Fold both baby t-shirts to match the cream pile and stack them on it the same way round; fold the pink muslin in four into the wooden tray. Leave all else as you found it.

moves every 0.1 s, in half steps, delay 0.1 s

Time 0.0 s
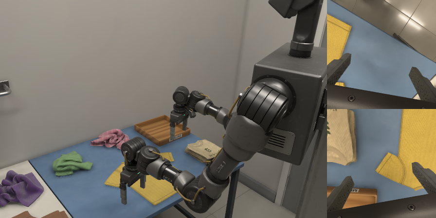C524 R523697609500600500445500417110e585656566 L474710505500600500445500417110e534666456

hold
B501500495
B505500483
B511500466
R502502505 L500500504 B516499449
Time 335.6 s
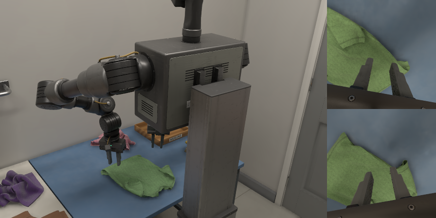C524 R494710599495600496599505510032e533610642 L446710559505600504403504523032e392616531

R463512533504478500500 L464512535497468501500e500494504
R466514532504476500500 L466514532497468501500e501498503
R467516530503476499500 L469516529497468501500
R467518530503474499500 L472518528497466501500
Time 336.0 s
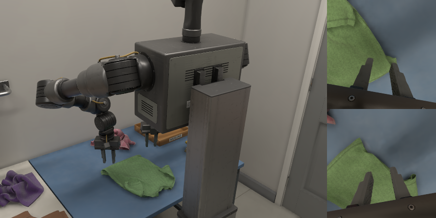C524 R487713605497600497596504526032e528609640 L439713566504600503400504501032e392615532

R467520528503474499500 L471520530496464503500
R467520526504474497500 L472522528496464503500
R467522526504474497500 L473522526498466504500
R469520525503474499500 L476520524498468504500
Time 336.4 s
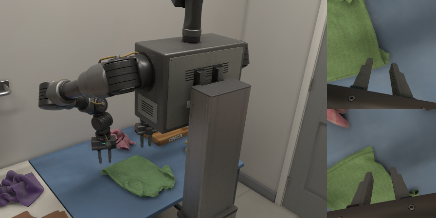C524 R480717611499600499590502544032e522610636 L433717571502600501403502476032e394618533

R476518521503478499500 L478518520499472502500
R480516517503482499500 L482514518499476502500
R485512512503486499500 L486512513499482502500
R492506507 L494506508499490502500
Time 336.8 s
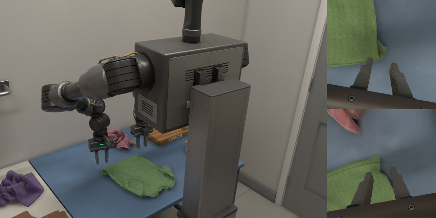C524 R475721614500600500583500555032e518611633 L429721575500600500408500460032e396620534

R496502503
R500500500500500500500 L500500500
hold
hold
R500502500 L500502500500508500500
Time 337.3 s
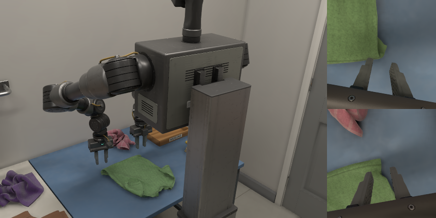C524 R475721615500600500582500557032e518611632 L429721575500600500409500458032e397620534

R498504499 L501504498500516500500
R498506499500498500500 L499504497500522500500e499492506
R498506499 L500504496500526500500
R496508498 L499504497500530500500
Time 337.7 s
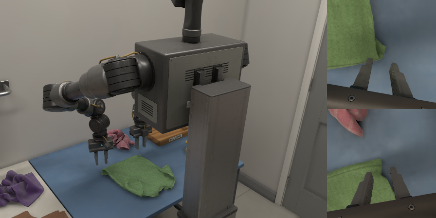C524 R475722615500600500582500557032e517611632 L429722575500600500404500471032e397619535

R496508498500498500500 L500506496500532500500
R496508498 L497508496500534500500
R496508498 L498508495500534500500
R496510498500498500500 L498508495500536500500
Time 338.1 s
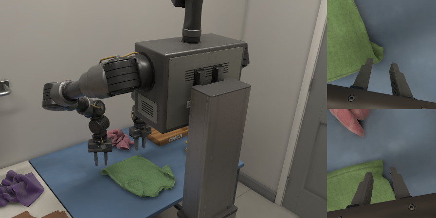C524 R474724614500600500581500558032e517613630 L429723574500600500400500494032e397619536

R496510498e504518493 L500508496500536500500
R498508499 L500508496500538500500
R498508499500498500497 L501508498500538500496
R498508499 L501508498500536500500e502492510
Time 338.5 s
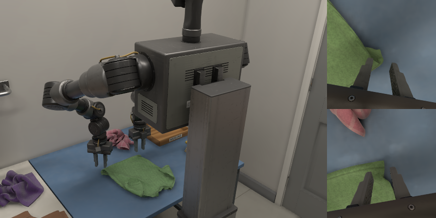C524 R473725614500600500581500559032e517615629 L429725573500600500402500520028e397618536

R497510496 L501508498500534500500e503492511
R498508499 L501506498500534500500e503492508
R498508499 L500508500501534498500
R500508500 L500510500501536498500
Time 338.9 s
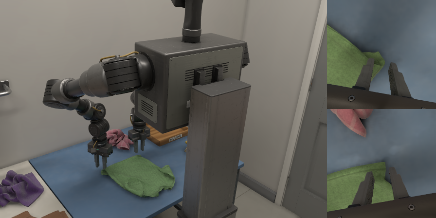C524 R473727614500600500580500559029e516617628 L429727573500600500410500543028e398617538

R500508500500498500500 L500510500500536500500
R498508499 L501510498502538501500
R498510499 L502510501503538499500
R498508499 L503512499501540498500
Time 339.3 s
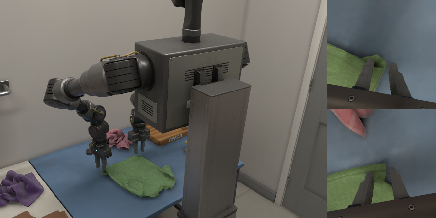C524 R472729614500600500580500560029e516618627 L429729573501600501424500565028e398617539

R498508499 L502510501501538498500
R498508499500498500500 L500510500503536499500
R500508500 L500508500503532499500e498506495
R500506500 L500508500503530499500e500508496
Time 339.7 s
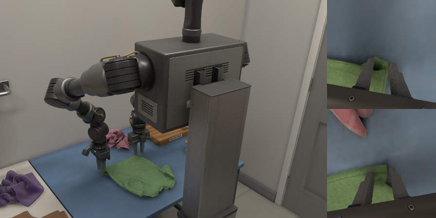C524 R472731614500600500579500561029e515619626 L429731573502600502443500582028e399617540

R501506498 L501508498501526498500
L500506500501522498500
R500504500 L502506501502516501500
L502502501502508501500
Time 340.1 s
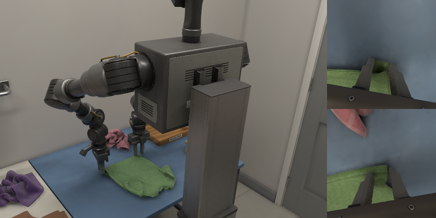C524 R472732613500600500579500561029e515620625 L429732573503600502457499590028e399618540

L503502499500504500500
hold
hold
hold
R500500500 L500500500
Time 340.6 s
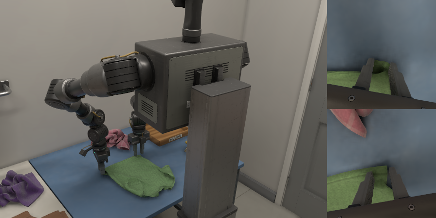C524 R472732613500600500579500561029e515620625 L429733573503600502459499591028e399618540

R500504500 L500502500
R500506500 L500504500
R501506498 L500506500
R500504500
R500506500 L500504500
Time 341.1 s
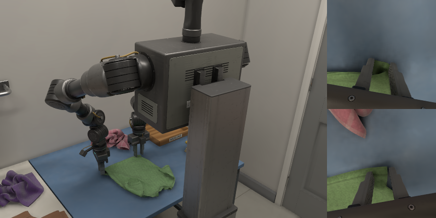C524 R472733613500600500579500561029e515621625 L429733573503600502458499591028e400618540

R500506500 L500504500
R501506498 L500506500
R501506498 L500506500
R501506498 L502506501
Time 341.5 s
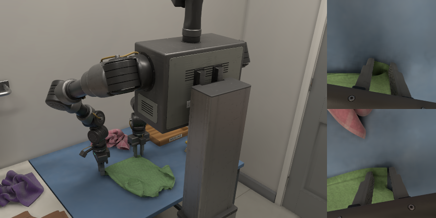C524 R472734613500600500579500561029e515622624 L429734573503600502458499591028e400619540

R500506500 L502504501
R500506500 L502504501
R500506500500500500496 L500506500500500500494
R498508499 L500504500
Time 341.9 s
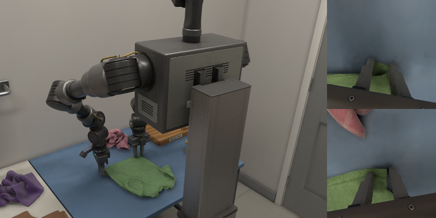C524 R472735613500600500579500561029e515622623 L429735573503600502458499591028e401619540

R496506498501500498491 L500504500500500500490
R496506498
R496506498501500498495 L499506502500500500497
R497506496
